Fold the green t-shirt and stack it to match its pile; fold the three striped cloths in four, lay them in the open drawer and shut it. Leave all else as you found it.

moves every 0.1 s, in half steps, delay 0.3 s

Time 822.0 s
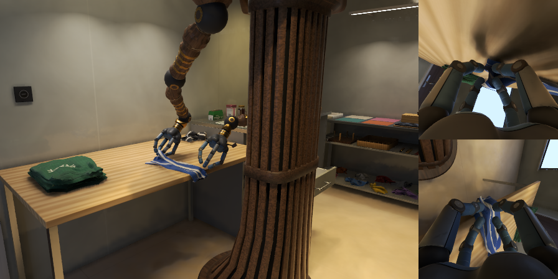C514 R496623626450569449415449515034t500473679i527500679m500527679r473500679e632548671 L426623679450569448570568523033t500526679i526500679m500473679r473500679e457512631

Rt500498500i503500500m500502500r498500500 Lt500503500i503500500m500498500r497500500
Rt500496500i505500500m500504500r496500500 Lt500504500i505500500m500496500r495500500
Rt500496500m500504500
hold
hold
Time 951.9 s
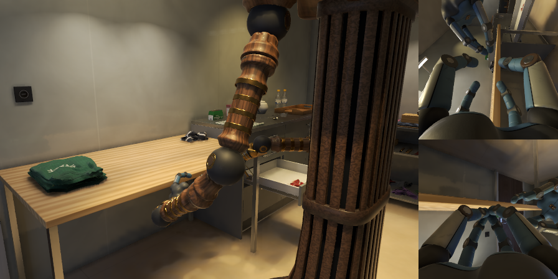C514 R504624589420557521443442442000t500491676i513500681m500510679r487500681e664574573 L485628567541490591570568476070t500545679i544500679m500455679r455500679e511568445

R521510515490510483500 L502504494474506519500
R521510515492508484500t500495501i506500500m500506500r494500500 L500506493474504519500
R521510512492508484500t500496501i504500500m500506500r496499500 L502504494474504519500e445452471
R522510513492510484500i503499500m500505500r497499500 L502504494474506519500
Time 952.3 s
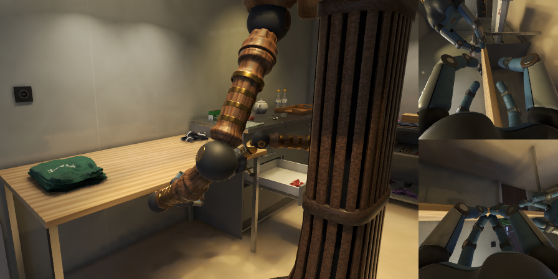C514 R510627593431569522431446451011t500483677i518502679m500514679r483502679e662575573 L484631565545516588557570458070t500545679i544500679m500455679r455500679e504560434

R521510515492510484500t500497500i503499500m500505500r497499500 L502504494474506519500
R521510515490508483500t500497500i503499500m500504500r497499500 L502506494474504519500e440452492
R521510515490508483500t500497500m500504500 L501504496474504519500e445456498
R521510515492508484500t500496501i503499500m500505501r496499500 L503504495474506519500e447460506
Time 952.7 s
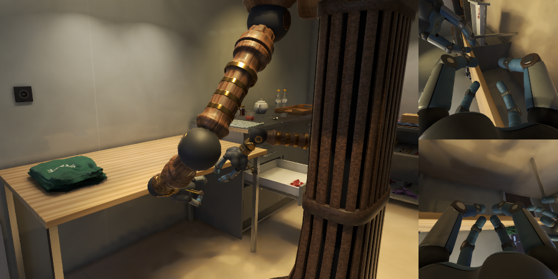C514 R514630595440577522423451458022t500478678i523502679m500520679r477502679e660576572 L484633563544537582547568444070t500545679i544500679m500455679r455500679e492550428

R521512515492508484500t500497500m500504500 L503504495474506519500e446462513
R520512514492510484500t500496500i504499500m500505500r496500500 L502504497474506519500e451466517
R520510514492510484500t500498500i502499500m500502500r498500500 L501504496474506519500e462476522
R521510515492508484500t500496500i504500499m500505500r496500499 L501506496476504517500e478492521
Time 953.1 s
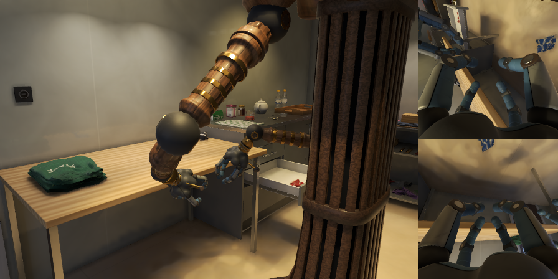C514 R518633599451585519415459467030t500475679i526501679m500524679r474501679e656577572 L484635562541558571535562430070t500545679i544500679m500455679r455500679e480540427

R521510515490508483500t500498500m500503500r498500499 L503506495474504519500e492508521
R521510515490510483500t500495500i505500500m500506500r495500500 L505506496473506518500e504520522
R521510515492510484500t500498500i503500500m500503500r497500500 L502506497473506518500e510528524
R521512515492508484500t500495500i506500500m500505500r494500500 L501508496473504520500e515534528
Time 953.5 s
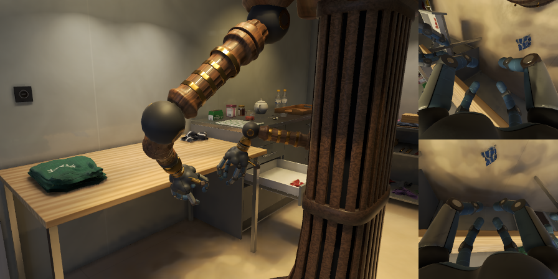C514 R523636602463591517409467476038t500471679i529500679m500529679r471500679e651578571 L484637560534575556524551417070t500545679i544500679m500455679r455500679e472535431

R521512515492508484500t500498500i503500500m500502500r497500500 L503508495473504520500e517538532
R520510514492510484500t500494500i506500500m500506500r494500500 L505506496474506519500e518538537
R521512515490510483500t500497500i503500500m500503500r497500500 L503508495474506519500e519540543
R520512517492508484500t500494500i506500500m500506500r494500500 L502510497474504519500e521540547
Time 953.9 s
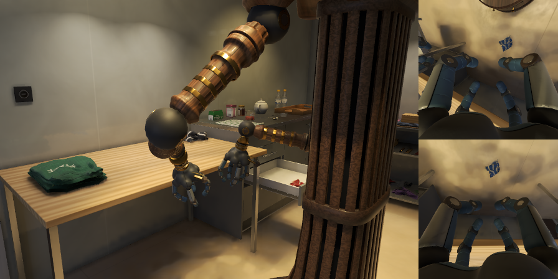C514 R529639606477597511403479485048t500466679i534500679m500534679r466500679e645579571 L483640559523590536513534407070t500545679i544500679m500455679r455500679e473540436

R521512515492508484500t500498500i503500500m500503500r497500500 L505510496473506518500e523542551
R521510515492508484500t500494500i506500500m500506500r494500500 L505508496472506519500e523542553
R520510514492508484500t500496500 L506508495474506519500e525540552
R514506508494506491500 L507504497485504511500e517524532
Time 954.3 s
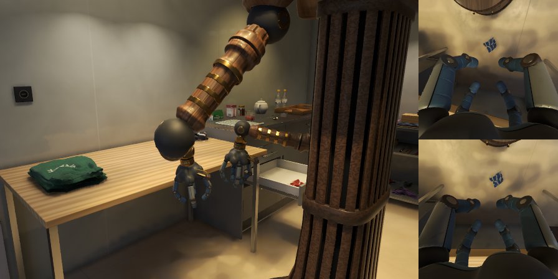C514 R533642609490599506401490493058t500461679i539500679m500539679r461500679e639579571 L483642557511598518506517402070t500545679i544500679m500455679r455500679e478549444

L506502499
hold
hold
hold
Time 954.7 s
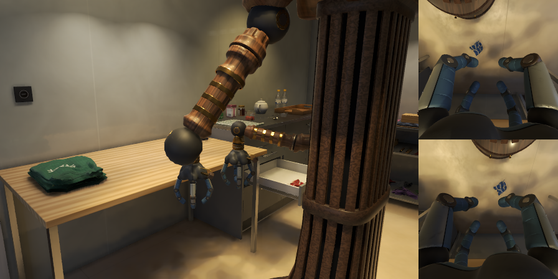C514 R537644611500600500400500499069t500455679i544500679m500544679r456500679e634580572 L483644556500600501501501400070t500545679i544500679m500455679r455500679e482556453

hold
R499500502
hold
hold
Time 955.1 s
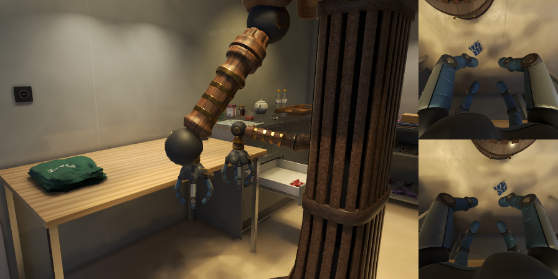C514 R537644611500600500400500499070t500455679i545500679m500545679r455500679e634580572 L483644556500600501501501400070t500545679i544500679m500455679r455500679e482556453

hold
R503500500 L503500500
R502506501e497506500 L503504500e500508503
R502512501e496514502 L503510500e499514504
R503518500e497520500 L500518500e499520504
R503524500e497526500 L500524500e499526504
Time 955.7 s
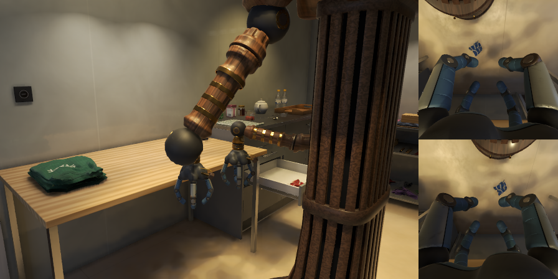C514 R537644611500600500400500499070t500455679i545500679m500545679r455500679e633580572 L483644556500600501501501400070t500545679i544500679m500455679r455500679e482556453

R503530500e497532500 L503528500e500532503
R503534500e497538500 L503534500e500538503
R502540501e497540500 L503540500e500542503
R502546501e497540500 L503546500e501544506
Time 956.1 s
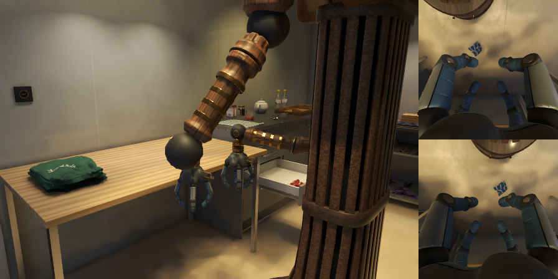C514 R537649611500600500400500499070t500455679i545500679m500545679r455500679e633584572 L483649556500600500501500400070t500545679i544500679m500455679r455500679e482560453

R503548500e497540500 L503548500e501542506
R503546500e497540500 L503544500e502542504
R503540500e497540500 L503538500e500542503
R502536501e497540500 L501536498e498540503
